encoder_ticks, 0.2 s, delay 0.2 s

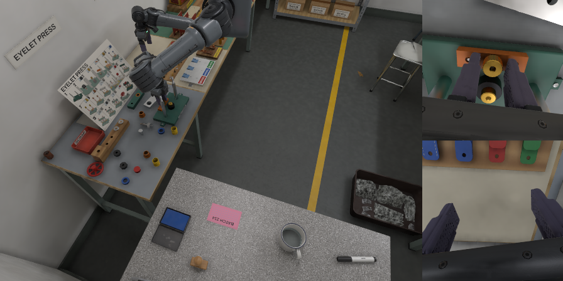R joints 18 -7 -7 92 -12 -111 21, 516 -138 935, 0 0 -100, 0 100 0, 94. L joints 71 46 -108 112 -64 -24 -46, 352 221 856, 0 0 -100, -31 -95 0, 33. Torso joints 512. Base. Camera -76 1171 1919, 10 -55 -83, -99 -12 -4
2255,1968,1968,3091,1906,784,2282,94,2857,2574,814,3317,1321,1780,1526,33,512,0,0,2048

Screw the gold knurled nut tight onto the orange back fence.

2255,1968,1968,3090,1906,786,2282,94,2802,2585,885,3312,1286,1759,2089,33,513,0,0,2048
